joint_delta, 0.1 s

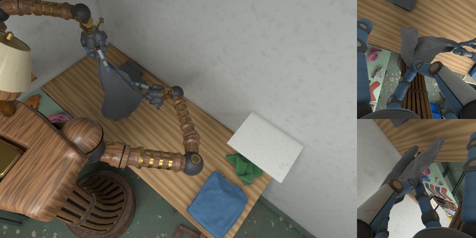R joints 74 76 -98 112 -65 57 25, 605 -203 1246, 6 76 -65, -100 2 -7, 0, tips 0 -9 181, 129 0 171, 1 8 182, -115 0 177. L joints 37 111 -78 112 -72 89 38, 601 51 1493, 11 -5 -99, 76 -63 12, 0, tips 0 3 178, 116 0 177, -2 -15 176, -116 0 177. Torso joints 593. Base. Camera -144 -686 2520, 47 15 -87, 40 -91 6

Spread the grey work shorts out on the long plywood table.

R496529503521487493537501t500535473i500500499m499447457r500500500 L519500498505512494556500t500471477i500500500m503539471r500500500 B500500500
